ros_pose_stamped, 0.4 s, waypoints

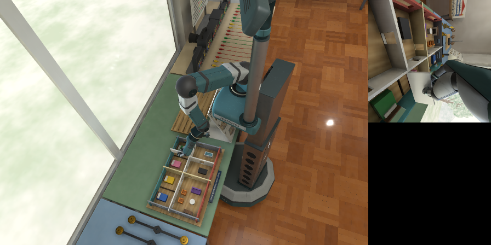R 249 378 902, 65 17 -74, -35 93 -9, 0, tips 15 40 124, 21 55 126, 4 55 125. Base. Camera -292 840 2203, 41 -41 -82, -82 -56 -12
pose: {position: {x: 0.2488, y: 0.3775, z: 0.9017}, orientation: {x: -0.185, y: 0.915, z: 0.020, w: 0.357}}
gripper: {position: 0.0003}
thumb: {thumb_x: 0.0146, thumb_y: 0.0396, thumb_z: 0.1236}
index: {index_x: 0.0208, index_y: 0.0548, index_z: 0.1262}
middle: {middle_x: 0.0038, middle_y: 0.0550, middle_z: 0.1254}
base: {forward: 0.0000, left: 0.0000, turn_left: 0.000}

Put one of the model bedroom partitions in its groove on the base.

pose: {position: {x: 0.2491, y: 0.3780, z: 0.8939}, orientation: {x: -0.184, y: 0.915, z: 0.020, w: 0.358}}
gripper: {position: 0.0000}
thumb: {thumb_x: 0.0178, thumb_y: 0.0607, thumb_z: 0.1148}
index: {index_x: 0.0199, index_y: 0.0414, index_z: 0.1209}
middle: {middle_x: 0.0044, middle_y: 0.0470, middle_z: 0.1216}
base: {forward: 0.0003, left: 0.0000, turn_left: 0.000}
